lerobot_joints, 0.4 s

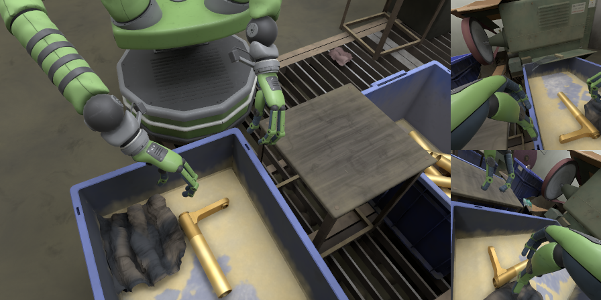R joints 26 56 39 77 -30 31 -44, 782 -183 537, 9 3 -100, 60 80 7, 58, tips 15 4 146, 23 78 144, 6 77 144. L joints -29 41 -17 108 42 -19 -12, 720 54 585, 25 -31 -92, -94 -29 -16, 41, tips 15 -13 146, 23 -69 144, 6 -69 144. Torso joints 105. Camera 1237 -182 1271, -57 17 -80, 28 96 0
{"right_j1.pos": 25.6, "right_j2.pos": 56.1, "right_j3.pos": 38.5, "right_j4.pos": 77.1, "right_j5.pos": -30.2, "right_j6.pos": 31.0, "right_j7.pos": -44.4, "right_grip.pos": 49, "right_thumb_x.pos": 15.3, "right_thumb_y.pos": 3.9, "right_thumb_z.pos": 145.7, "right_index_x.pos": 23.1, "right_index_y.pos": 77.5, "right_index_z.pos": 143.7, "right_middle_x.pos": 6.0, "right_middle_y.pos": 77.1, "right_middle_z.pos": 143.8, "left_j1.pos": -28.5, "left_j2.pos": 40.9, "left_j3.pos": -17.5, "left_j4.pos": 108.4, "left_j5.pos": 41.5, "left_j6.pos": -18.8, "left_j7.pos": -11.7, "left_grip.pos": 35, "left_thumb_x.pos": 15.2, "left_thumb_y.pos": -12.8, "left_thumb_z.pos": 146.4, "left_index_x.pos": 23.5, "left_index_y.pos": -68.8, "left_index_z.pos": 143.6, "left_middle_x.pos": 6.2, "left_middle_y.pos": -69.4, "left_middle_z.pos": 143.9, "t1.pos": 104.5}

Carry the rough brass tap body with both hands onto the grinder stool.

{"right_j1.pos": 28.1, "right_j2.pos": 72.2, "right_j3.pos": 50.0, "right_j4.pos": 64.3, "right_j5.pos": -36.9, "right_j6.pos": 37.5, "right_j7.pos": -80.1, "right_grip.pos": 49, "right_thumb_x.pos": 15.3, "right_thumb_y.pos": 3.8, "right_thumb_z.pos": 145.7, "right_index_x.pos": 23.0, "right_index_y.pos": 77.7, "right_index_z.pos": 143.6, "right_middle_x.pos": 6.0, "right_middle_y.pos": 77.0, "right_middle_z.pos": 143.8, "left_j1.pos": -47.5, "left_j2.pos": 63.8, "left_j3.pos": -40.2, "left_j4.pos": 91.2, "left_j5.pos": 66.6, "left_j6.pos": -1.8, "left_j7.pos": -19.9, "left_grip.pos": 35, "left_thumb_x.pos": 15.3, "left_thumb_y.pos": -12.4, "left_thumb_z.pos": 146.3, "left_index_x.pos": 23.5, "left_index_y.pos": -69.1, "left_index_z.pos": 143.6, "left_middle_x.pos": 6.2, "left_middle_y.pos": -69.6, "left_middle_z.pos": 144.0, "t1.pos": 104.6}
